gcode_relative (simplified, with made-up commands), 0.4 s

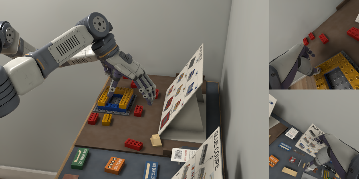R 622 -64 1223, 0 0 -100, 100 0 0, 96, tips 15 -12 123, 21 106 124, 4 106 125, -13 107 122, -28 104 102. L 431 595 931, 0 -1 -100, -4 -100 1, 28, tips 15 -17 125, 15 -76 126, 6 -43 74, -10 -40 66, -21 -39 60. Base. Camera 788 -1029 1742, -14 88 -45, 99 17 2

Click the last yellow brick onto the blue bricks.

T2 G91 G1 X2.4 Y-26.9 Z11.9 A-0.1 B-0.2 C-8.5 S27.9
T2 M100 (thumb) -1.3 -2.9 -0.5
